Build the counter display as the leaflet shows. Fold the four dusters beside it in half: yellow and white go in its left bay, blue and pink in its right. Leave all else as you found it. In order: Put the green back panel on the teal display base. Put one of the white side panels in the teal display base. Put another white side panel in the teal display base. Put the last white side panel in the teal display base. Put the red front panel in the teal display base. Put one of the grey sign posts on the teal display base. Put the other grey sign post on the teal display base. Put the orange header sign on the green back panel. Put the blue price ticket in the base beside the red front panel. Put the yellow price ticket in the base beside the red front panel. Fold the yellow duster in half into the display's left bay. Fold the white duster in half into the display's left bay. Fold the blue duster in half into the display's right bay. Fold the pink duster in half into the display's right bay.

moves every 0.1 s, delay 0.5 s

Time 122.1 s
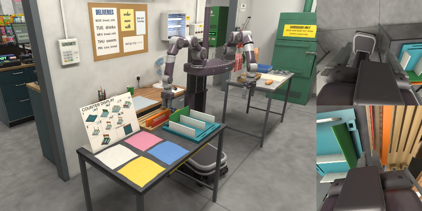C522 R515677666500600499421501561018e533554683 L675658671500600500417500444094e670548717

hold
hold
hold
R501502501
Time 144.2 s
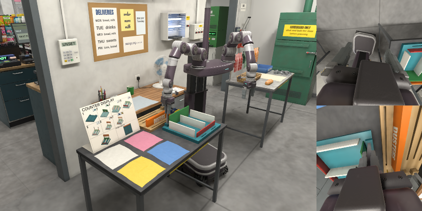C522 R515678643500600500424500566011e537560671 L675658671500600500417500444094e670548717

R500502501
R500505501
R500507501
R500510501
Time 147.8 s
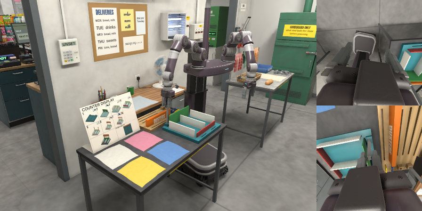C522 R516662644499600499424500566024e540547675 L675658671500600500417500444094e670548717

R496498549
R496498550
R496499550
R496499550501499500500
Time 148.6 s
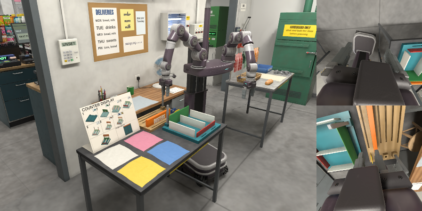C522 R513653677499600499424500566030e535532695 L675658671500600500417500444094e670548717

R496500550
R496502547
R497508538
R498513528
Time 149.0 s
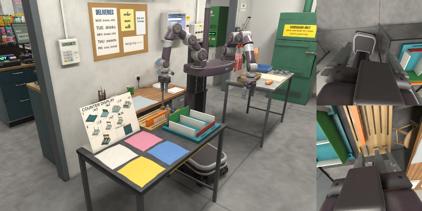C522 R511653697499600499424500565030e531530707 L675658671500600500417500444094e670548717

R499512518
R500509510
hold
R501501502
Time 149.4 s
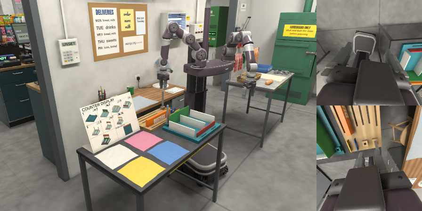C522 R509653717499600499424500565030e528529721 L675658671500600500417500444094e670548717

hold
hold
R500502501
R500507501
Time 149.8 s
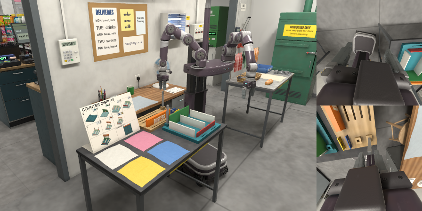C522 R508658726499600500424500565030e524533727 L675657671500600500417500444094e670548717

R501515501
R501521501
R501527501
R501530501
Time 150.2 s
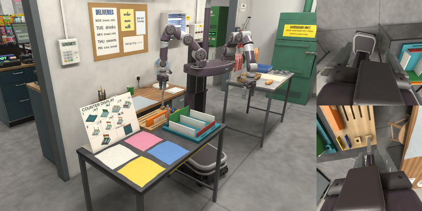C522 R508659726499600500424500565030e523533727 L675657671500600499417500444094e670548717

R502528501499499500500
R502524501
R501517501
R501510501
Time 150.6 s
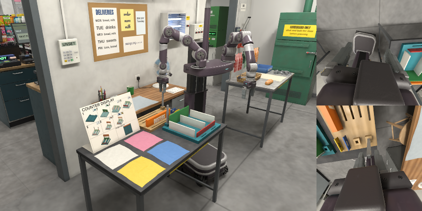C522 R508665726499600500424500565030e520539727 L675657671500600499417500444094e670548717

R500503501e524507501
Re515503499
Re515502499
Re515502499
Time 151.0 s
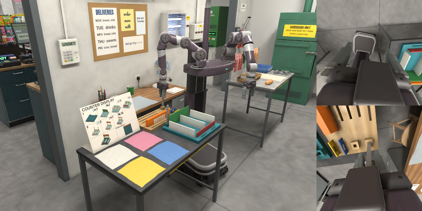C522 R508677726500600500423500564030e513551727 L675657671500600499417500444094e670548717

hold
hold
R501500501500500500470
hold
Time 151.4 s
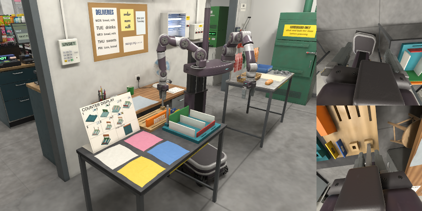C522 R508680727499600499423500564030e512553727 L675657671500600499417500444094e670548717

hold
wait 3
R500497500 L501497501
R500490500e500492499 L501491501e499492500
R501482501e500483499 L501483500e499483500
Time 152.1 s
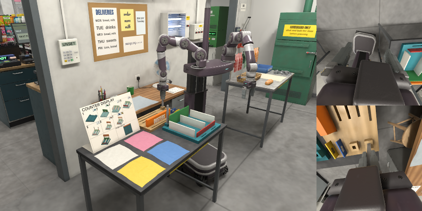C522 R508680727500600499423500564011e512553728 L675658671500600499417500444094e670548717

R501475501e501477500 L501476500e499477500
R501474501e501475500 L500474501e499476501
R501475501e500476500 L500475501e499477501
R500476501e500478499 L501477501e500478500
R500480500e499481499 L501481501e500480498
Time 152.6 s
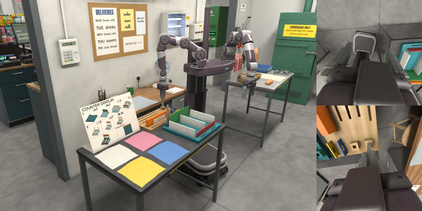C522 R508677727500600500423500564011e513552727 L675655671500600499417500444094e670547717

R500487500e497488499 L501488501e500486497
L501495500
hold
R501499501
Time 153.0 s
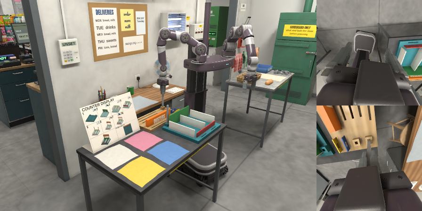C522 R508667727500600499423500564011e513541728 L675644671500600499417500444094e670536718

hold
hold
R505499498
R509499494
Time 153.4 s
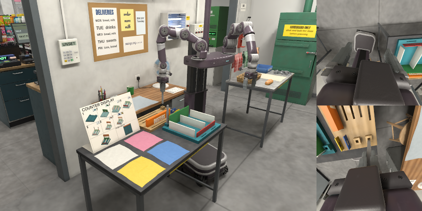C522 R508663727500600499423500564011e512536727 L675640671500600500417500444094e670530717

R517499488
R524499483500501500500
R530498479
R534498476
R535499474
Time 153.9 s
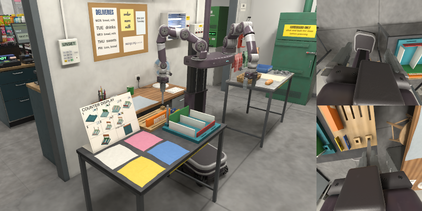C522 R509662726500600499423500564011e512536727 L675640671500600499417500444094e670531717

R535499474
R536499475
R536499475
R535499475500501500500
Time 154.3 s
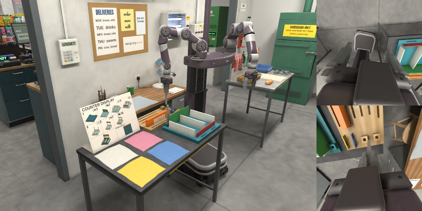C522 R518662719499600500424500565011e514536719 L675640671500600499417500444094e670531717

R535499475
R535499474
R534501476
R525506482
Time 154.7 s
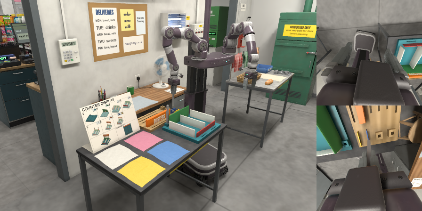C522 R532662708499600500424499565011e519537702 L675640671500600499417500444094e670531717

R516510488 L500499502
R508510495
R503506499
R501502500
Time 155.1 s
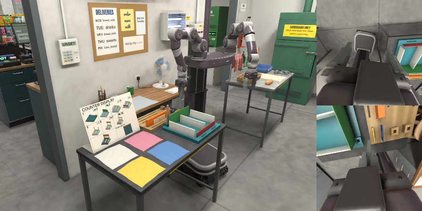C522 R547662696498600501425498566011e533539682 L675640671500600499417500444094e670530717

hold
hold
hold
R500502501
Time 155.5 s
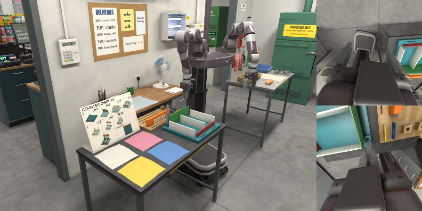C522 R555666690499600501425499566011e543543672 L675640671500600500417500444094e670530717

R500504501499500500500
R501504500
R501504500
R500505501
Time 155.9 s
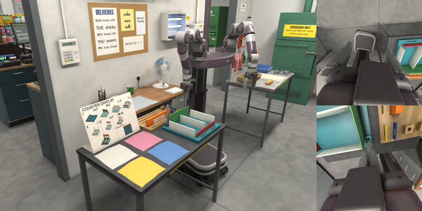C522 R555667690499600500425499566011e543544671 L675640671500600500417500444094e670530717

R500505501
R500505501
R500505502
hold
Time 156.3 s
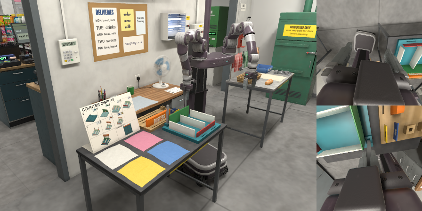C522 R555669689499600500425500566011e543546671 L675640671500600500417500444094e670530717

hold
R501499501
hold
R501500502
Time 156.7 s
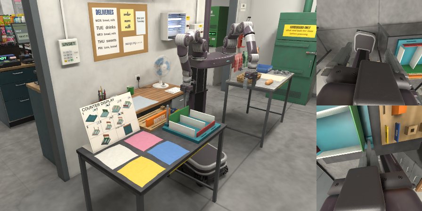C522 R555671689499600500425500566011e542549671 L675640671500600500417500444094e670530717

R500503502
R500508502
R501510502
R501511502
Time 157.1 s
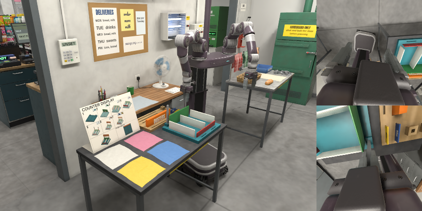C522 R555672689499600499425500566011e542550670 L675640671500600500417500444094e670530717

R501511502
R501510502
R501508502
R501507502
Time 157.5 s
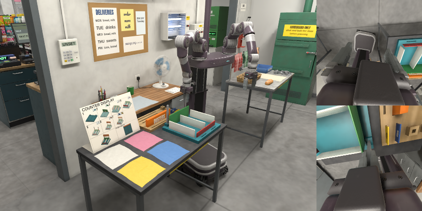C522 R555674689499600499425500566011e542552670 L675640671500600500417500444094e670530717

R501506502
R500506502
hold
hold
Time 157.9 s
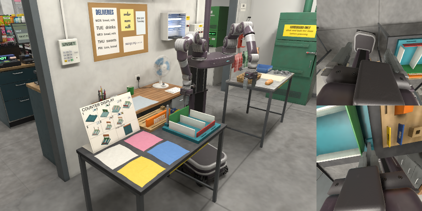C522 R555679689499600499425500566011e542557670 L675640671500600500417500444094e670530717

hold
R501505501
R501503501
R501502502
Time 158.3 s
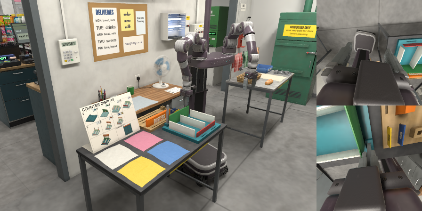C522 R555680689499600499424500565011e542559670 L675640671500600499417500444094e670530717

R501500502500500500510
R501500502500500500508
hold
hold
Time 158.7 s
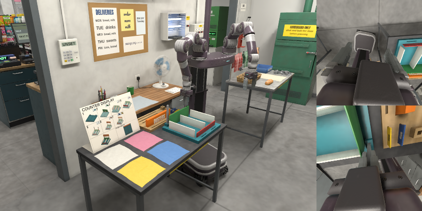C522 R555680689499600499425500566011e542559670 L675640671500600500417500444094e670531717

hold
hold
hold
hold
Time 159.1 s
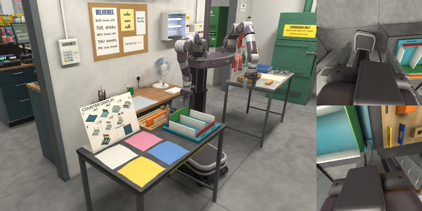C522 R555681689499600499425500566020e542559669 L675640671500600500417500444094e670531717

hold
R500499501
hold
hold
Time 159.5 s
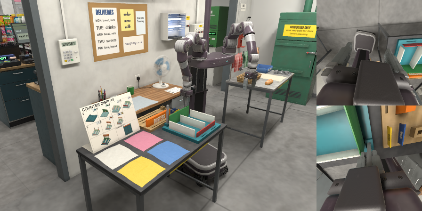C522 R556681689499600499425500566019e542559669 L675640671500600500417500444094e670530717

hold
hold
hold
hold
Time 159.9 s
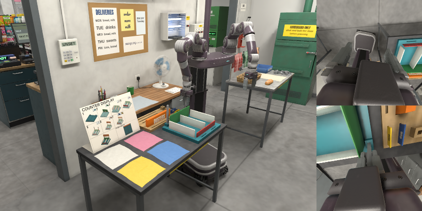C522 R555681689499600499425500566019e542559669 L675640671500600500417500444094e670530717

hold
hold
hold
hold
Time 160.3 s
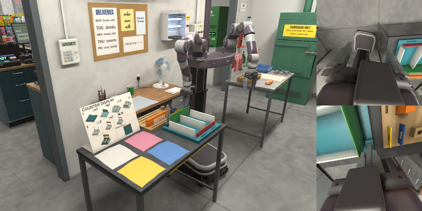C522 R555681689499600499425500566019e542559669 L675640671500600500417500444094e670530717

hold
R500494501
R500488501
R500478502
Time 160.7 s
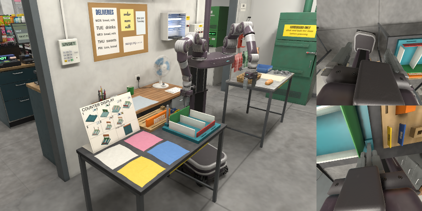C522 R555681689499600499425500566019e542559669 L675640671500600500417500444094e670530717

R500468501
R500460501
R498457501500500500521
R487463498
